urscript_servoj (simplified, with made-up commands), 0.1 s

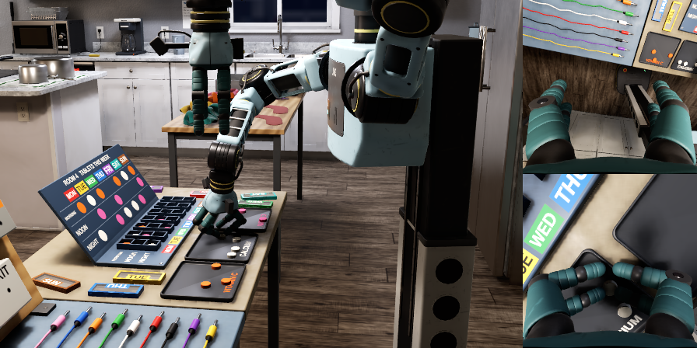R joints 73 50 -110 117 -125 75 48, 375 -212 5, 9 -18 -98, -87 -50 1, 7, tips 19 -12 107, 19 11 107, -19 13 108, -19 -13 108. L joints 3 125 20 116 -49 93 -58, 358 312 400, 0 0 -100, 0 -100 0, 112, tips 19 66 131, 19 -66 131, -19 -66 131, -19 66 131. Torso joints 734. Base. Camera 318 1277 572, -3 -96 -26, -100 4 -1
right: servoj([1.2723, 0.8693, -1.9270, 2.0340, -2.1840, 1.3125, 0.8291])
right: rq_move(239)
right: set_thumb([0.019, -0.012, 0.107])
right: set_index([0.019, 0.011, 0.107])
right: set_middle([-0.019, 0.013, 0.108])
right: set_ring([-0.019, -0.013, 0.108])
left: servoj([0.0484, 2.1764, 0.3526, 2.0212, -0.8550, 1.6188, -1.0053])
left: rq_move(0)
left: set_thumb([0.019, 0.066, 0.131])
left: set_index([0.019, -0.066, 0.131])
left: set_middle([-0.019, -0.066, 0.131])
left: set_ring([-0.019, 0.066, 0.131])
set_torso([0.734])
set_base([0.000, 0.000, 0.0000])

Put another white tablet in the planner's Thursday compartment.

right: servoj([1.2775, 0.8719, -1.9243, 2.0389, -2.1798, 1.3184, 0.8276])
right: rq_move(245)
right: set_thumb([0.019, -0.011, 0.107])
right: set_index([0.019, 0.010, 0.107])
right: set_middle([-0.019, 0.011, 0.107])
right: set_ring([-0.019, -0.011, 0.106])
set_base([0.000, 0.000, 0.0002])
